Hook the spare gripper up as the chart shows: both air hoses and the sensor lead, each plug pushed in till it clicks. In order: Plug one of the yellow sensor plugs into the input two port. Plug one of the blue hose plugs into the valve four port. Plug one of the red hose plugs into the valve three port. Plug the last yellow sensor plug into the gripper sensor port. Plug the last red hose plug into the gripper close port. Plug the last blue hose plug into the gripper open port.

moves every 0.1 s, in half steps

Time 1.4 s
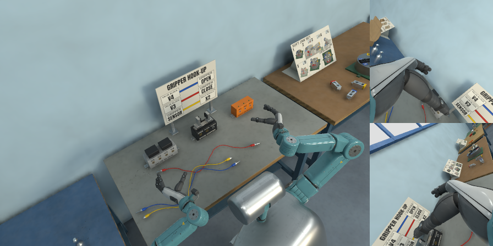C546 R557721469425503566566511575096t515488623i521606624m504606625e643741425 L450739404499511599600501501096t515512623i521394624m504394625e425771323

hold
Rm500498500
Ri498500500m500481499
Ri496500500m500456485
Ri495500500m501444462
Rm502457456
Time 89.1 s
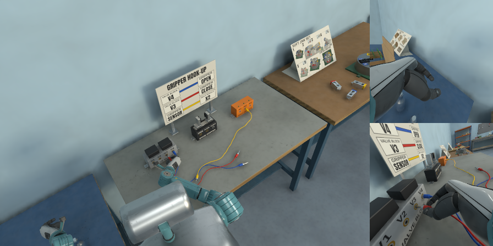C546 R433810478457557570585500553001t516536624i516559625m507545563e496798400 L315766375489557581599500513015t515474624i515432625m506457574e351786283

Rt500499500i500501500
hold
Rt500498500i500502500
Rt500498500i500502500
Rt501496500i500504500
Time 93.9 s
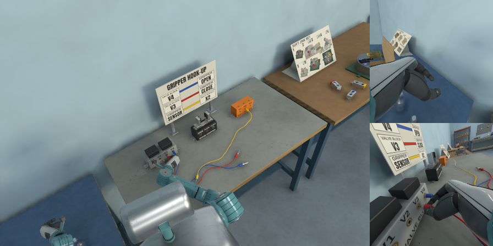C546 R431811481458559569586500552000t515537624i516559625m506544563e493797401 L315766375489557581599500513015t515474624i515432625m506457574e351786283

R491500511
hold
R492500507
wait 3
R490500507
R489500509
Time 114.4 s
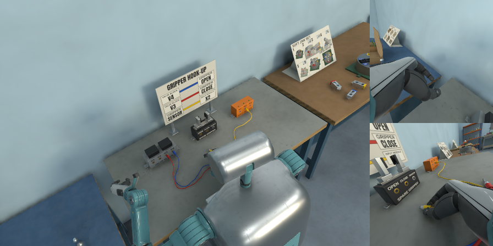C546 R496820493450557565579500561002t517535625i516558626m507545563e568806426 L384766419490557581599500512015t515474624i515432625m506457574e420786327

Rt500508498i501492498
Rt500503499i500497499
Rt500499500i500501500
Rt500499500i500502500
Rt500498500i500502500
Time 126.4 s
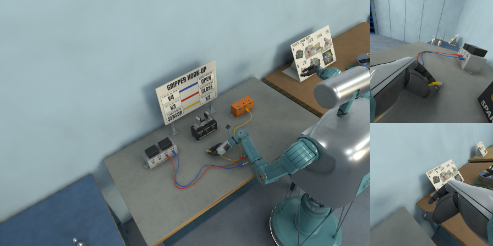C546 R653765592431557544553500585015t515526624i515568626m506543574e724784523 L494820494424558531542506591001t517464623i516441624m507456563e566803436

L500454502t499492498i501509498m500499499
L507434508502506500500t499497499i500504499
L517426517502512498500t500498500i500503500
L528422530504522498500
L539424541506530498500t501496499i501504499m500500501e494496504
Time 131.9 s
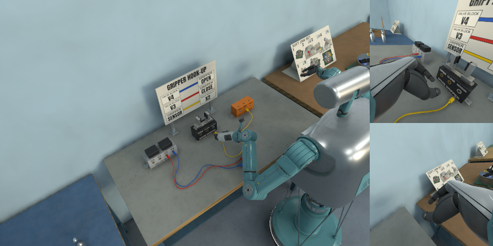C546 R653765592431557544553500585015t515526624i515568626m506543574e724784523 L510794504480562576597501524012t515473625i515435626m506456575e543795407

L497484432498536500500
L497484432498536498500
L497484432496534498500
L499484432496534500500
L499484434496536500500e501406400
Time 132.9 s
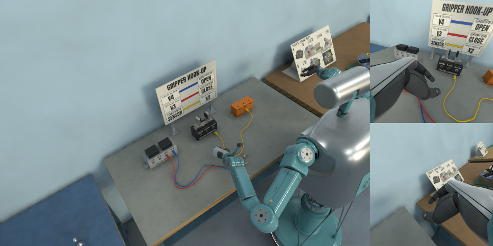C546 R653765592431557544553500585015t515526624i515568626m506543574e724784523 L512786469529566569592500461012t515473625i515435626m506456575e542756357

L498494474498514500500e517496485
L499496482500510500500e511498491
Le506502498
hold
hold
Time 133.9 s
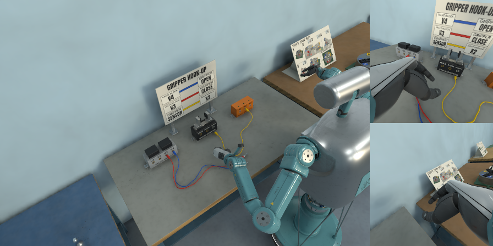C546 R653765592431557544553500585015t515526624i515568626m506543574e723784523 L513789472525564572595500467015t515474625i515433626m506456575e544768360

L508528556508464499500
L508528558506464500500
L508528558506464500500
L508528558506464500500
L510528559504464500500
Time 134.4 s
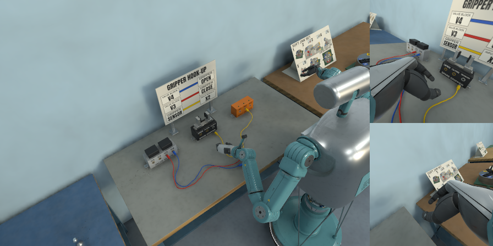C546 R653765592431557544553500585015t515526624i515568626m506543574e723784523 L514797489497559581600500504015t515475625i515433626m506456575e552794383

L510528559502464500500
L510530559502464500500
L508530560500464502500
L508528562500466502500e543522601
L510526559500466500500e519506591
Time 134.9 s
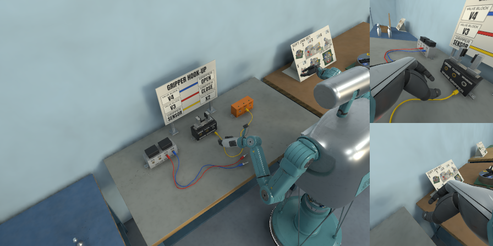C546 R653765592431557544553500585015t515526624i515568626m506543574e723784523 L515805505471558576593500536015t515475625i515433626m506456575e567807412

L508526554500468500500e498494580
L505520542500476500500e492490563
L504514528500484500500e497492544
L503506512500490500500e500496524
hold
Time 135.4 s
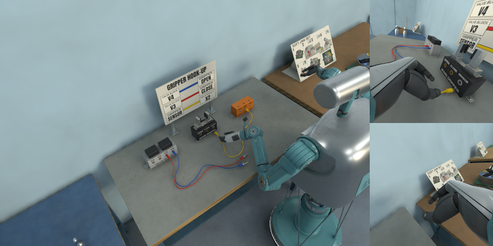C546 R653765592431557544553500585015t515526624i515568626m506543574e723784523 L516809515456557569584500554015t515475625i515433626m506456575e566805427

L500500500
hold
L498502504
L487508521e475490512
L477516538e462482527
L468524550498502500500e459474537
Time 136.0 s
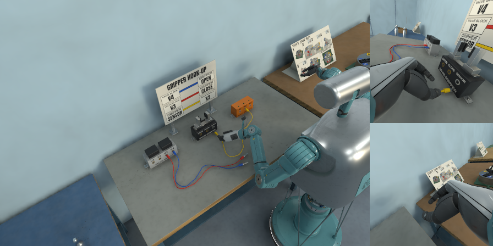C546 R653765592431557544553500585015t515526624i515568626m506543574e723784523 L513811519456557569584500554015t515475625i515433626m506456575e562803430

L468526554e467474542
L473528544e482482535
L482532531
L489528517
L496522506
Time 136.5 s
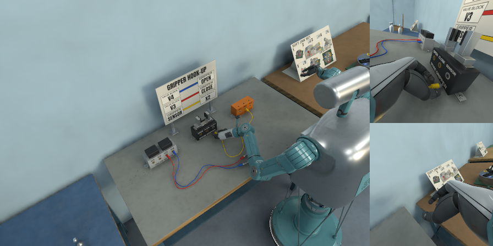C546 R653765592431557544553500585015t515526624i515568626m506543574e723784523 L507819529456558569584500554015t515475625i515433626m506456575e558799438

L500512500
hold
L500504500500500500500
hold
Lt499496500i500503500
L500504500498500502500t499494500i500505500
L502506500496500504500i500506500
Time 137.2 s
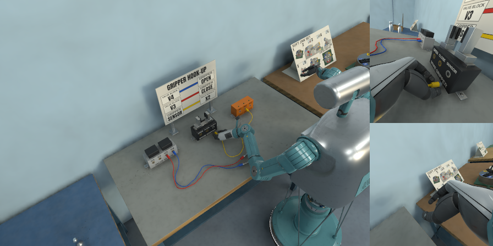C546 R653765592431557544553500585015t515526624i515568626m506543574e723784523 L507820529456557569585501553012t517472625i516435626m506456574e558799438

L502506500494500506500t499494500i500506500
L500508500494500506500t498494500i500506500
Li500506500
Lt497494499i501507499
Lt497495498
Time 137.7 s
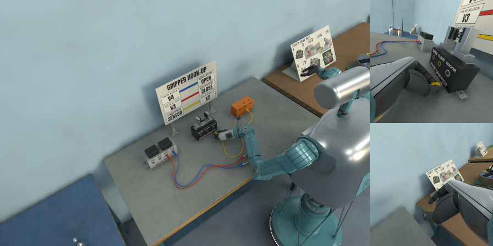C546 R653765592431557544553500585015t515526624i515568626m506543574e723784523 L507820529454557568584506553003t518467625i516441626m506456574e558799439

Lt498489496i502511496m501500497
Lt498484494i502516493
Lt498483494i502516493m500500497
Lt499483494i503516494m500500497
L502502496i503516494m500500497
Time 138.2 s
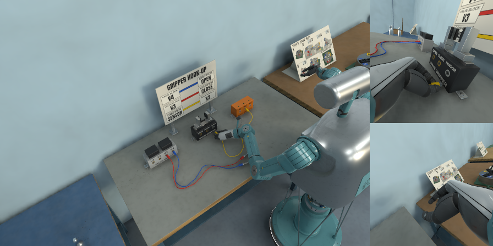C546 R653765592431557544553500585015t515526624i515568626m506543574e723784523 L507820529454557568585506553001t518465624i516443625m506456571e558799439

L507486487m500500497
L511464479
L516448473t499488497i501512496m500500497
L520440469502500498500t500493498i501508497m500500497e492502478
L520438467504500494500t500491497i501510497m500500497e490502479
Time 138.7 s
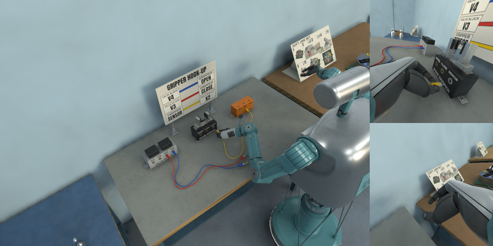C546 R653765592431557544553500585015t515526624i515568626m506543574e723784523 L511810524454557568585505553002t516466625i516442626m506456567e558800434

L516446471503500492500t502488496i502511496m500500497e495502486
L502482494504498494500t502486496i502513496e498500500
L487520521t502488496i502511496m500499498
L482536531t501490497i501509497
L484532527t501491497
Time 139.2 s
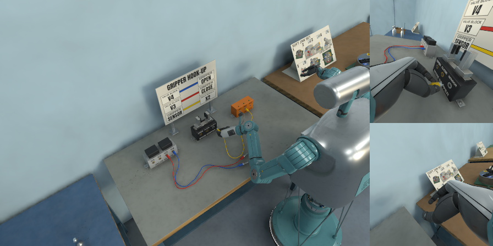C546 R653765592431557544553500585015t515526624i515568626m506543574e723784523 L510808524456558569584500554002t517466624i516442626m506455563e557800435

L489518517t501489497i501510497
L493506511t502488496i502512496
Lt502489497i502510497
L498500502t501492498i501508498
Lt501492498
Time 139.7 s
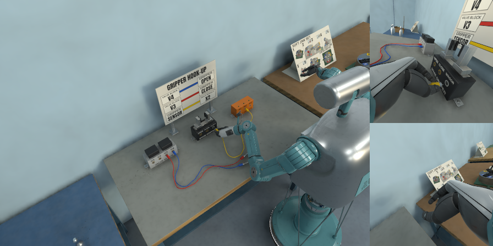C546 R653765592431557544553500585015t515526624i515568626m506543574e723784523 L508811527456558569584500554002t517466625i516442626m506455563e557799437

Li501508497
hold
L496500506498494500500
L495500512498488500500
L495500512
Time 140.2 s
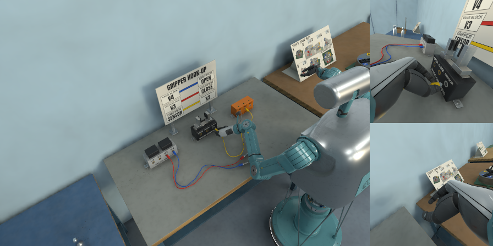C546 R653765592431557544553500585015t515526624i515568626m506543574e723784523 L508811528453558567582500557002t517466625i516442626m506455563e558798440

L495500508
L495500508
L497498508
L498500506
Lt502490497
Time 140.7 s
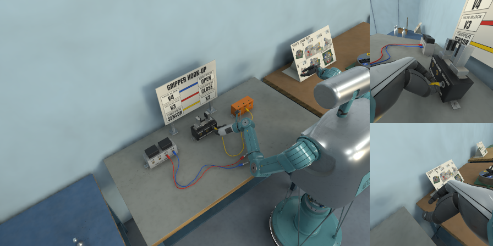C546 R653765592431557544553500585015t515526624i515568626m506543574e723784523 L507810530452558566581500558002t517466625i516442626m506455563e558797443

Lt502489497i501510497
Lt503487496i502512496
Lt503484495i503516495
Lt503476490i504523490
L498500502t503472488i505527487
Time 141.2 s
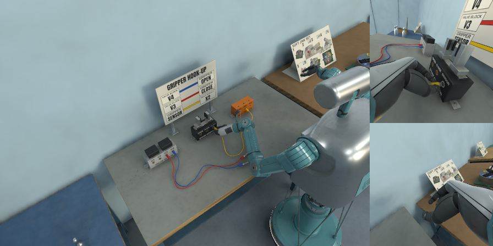C546 R653765592431557544553500585015t515526624i515568626m506543574e723784523 L507811530453558566581500558001t518465625i517442626m506455563e558797443

L498500504
L496500506
L496500506t504473488
L496500506
L496502506
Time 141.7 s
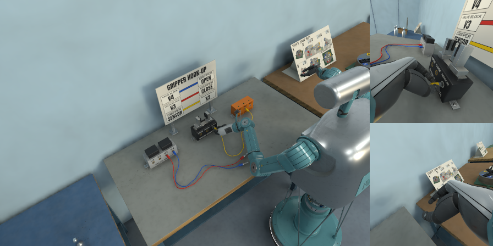C546 R653765592431557544553500585015t515526624i515568626m506543574e723784523 L506810530452558566581500558000t517464624i516443626m506455563e558797443

hold
L496500506
hold
hold
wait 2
L496500506
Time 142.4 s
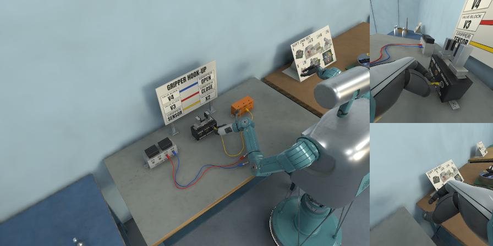C546 R653765592431557544553500585015t515526624i515568626m506543574e723784523 L506810530452558566581500558000t518464624i516443626m506455563e558797443

L497500508
L495500508
L495500510
hold
hold
hold
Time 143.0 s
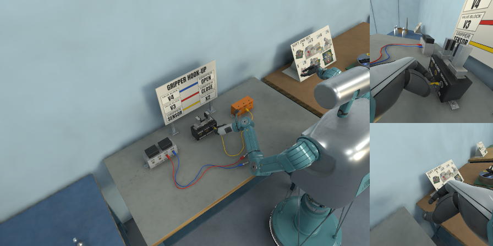C546 R653765592431557544553500585015t515526624i515568626m506543574e723784523 L506810531452559566581500558000t517464624i516443626m506455563e558797444

L495502508
hold
L493502511
L493500513
L493500513t505474488
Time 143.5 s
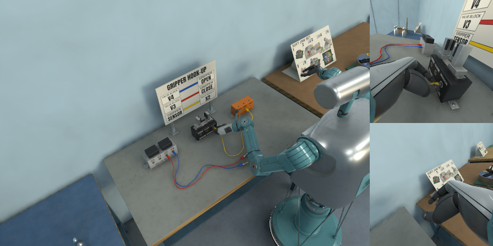C546 R653765592431557544553500585015t515526624i515568626m506543574e723784523 L506810531452559566581500558000t517464624i516442626m506455563e558797444

hold
hold
hold
Lt506474489
L493500513
L491500515
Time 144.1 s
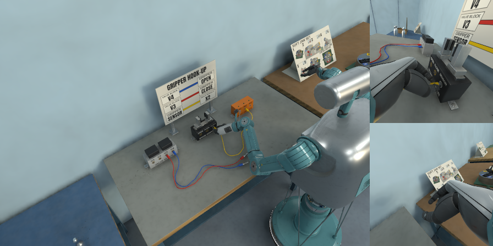C546 R653765592431557544553500585015t515526624i515568626m506543574e723784523 L506810532452558566581500558000t518464624i516443626m506455563e558796444

hold
L495500510
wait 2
L496502504t503487496i502514495
L500500500t501500500i500501500
L500500500t500501500i500499500
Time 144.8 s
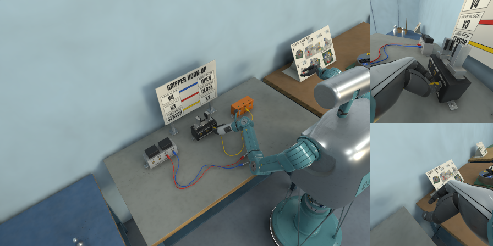C546 R653765592431557544553500585015t515526624i515568626m506543574e723784523 L506810532453558566581500558001t518464624i516442626m506455563e558796444

Lt500501500i500499500
Lt500502499i500499499
Lt500502500i500498500
Lt499509500i500492499m500502503
L502498498t498508500i499491499m500501503
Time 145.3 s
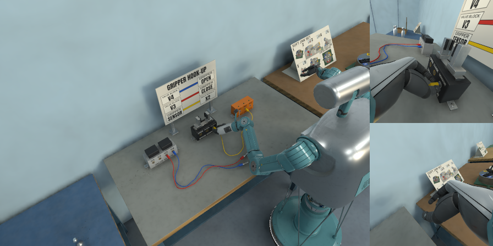C546 R653765592431557544553500585015t515526624i515568626m506543574e723784523 L505810532453558566581500558007t518468624i516438626m506455564e558796444

L505486492t498506500i499494499m500501507e494498494
L511472481m500499505e483498485
L520456467m500500504e482504475
L527448452498504498500m500500502e485510465
L524448444492516497500m500500502
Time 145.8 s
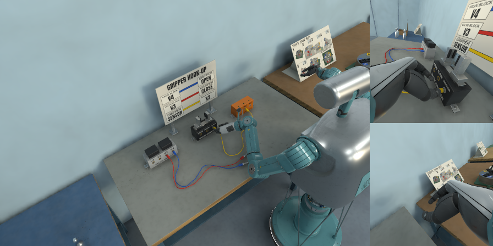C546 R653765592431557544553500585015t515526624i515568626m506543574e723784523 L509803526453558566582500558016t516474624i515431625m507456570e555797439

L518452441486528497500m500500502
L512462443484534497500m500500502
L510470449484534495500m500500502
L509474453484534495500m500500502e460486441
L507476455486536497500e458480439
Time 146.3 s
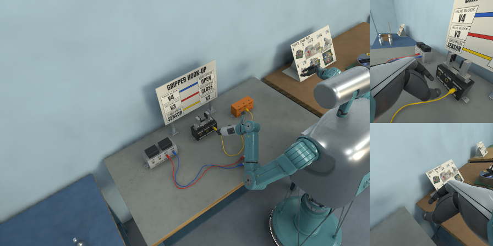C546 R653765592431557544553500585015t515526624i515568626m506543574e724784523 L514792511476569568595503531015t516474624i515431625m507457573e546797423

L505480456486536497500
L507484453488536495500
L507488453490536495500
L507494453492536497500
L507500451496538496500
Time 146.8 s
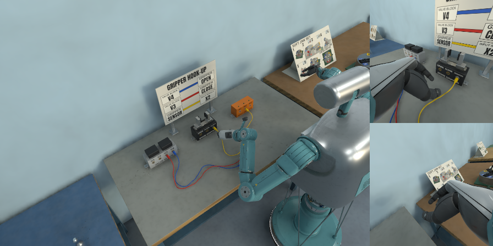C546 R653765592431557544553500585015t515526624i515568626m506543574e724784523 L517789498501577564600502497015t516474624i515431625m507457574e538790404

L509508451500538494500
L509514451502538494500
L507520453504536494500
L507526453508536493500
L509532453509536491500
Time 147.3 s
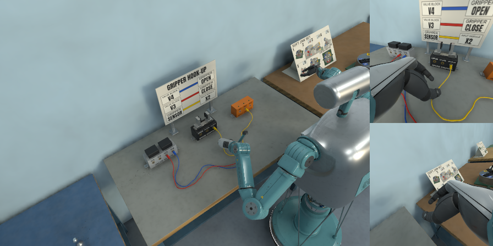C546 R653765592431557544553500585015t515526624i515568626m506543574e724784523 L521793485527575561593497463015t516474624i515431625m507457574e539780377

L509536453511536491500
L507540455513534491500
L507542457515534491500
L507542457515534491500
L503540458514530493500
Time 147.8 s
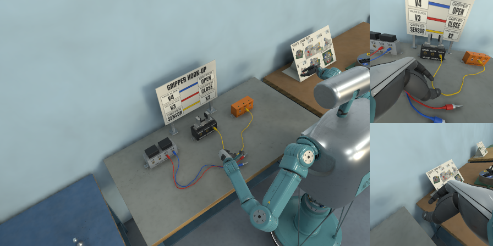C546 R653765592431557544553500585015t515526624i515568626m506543574e724784523 L524803473552564557576497435015t516474624i515431625m507457574e543767362

L503536462512528493500
L506526473510524493500
L505516484508516495500e513524507
L503508492504508500500
hold
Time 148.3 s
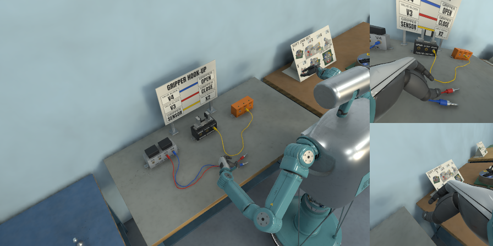C546 R653765592431557544553500585015t515526624i515568626m506543574e723784523 L525809466563558552563500423015t516474624i515431625m507457574e547772362

L502498500500502500500
hold
L500500500
L502502504
L519510515
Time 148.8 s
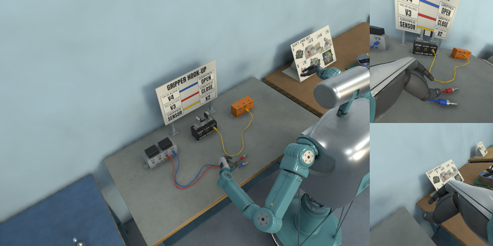C546 R653765592431557544553500585015t515526624i515568626m506543574e723784523 L525809466564558551563500422015t516474624i515431625m507457574e547772362

L536518528
L547522537
L549526541
L543530535
L532532526
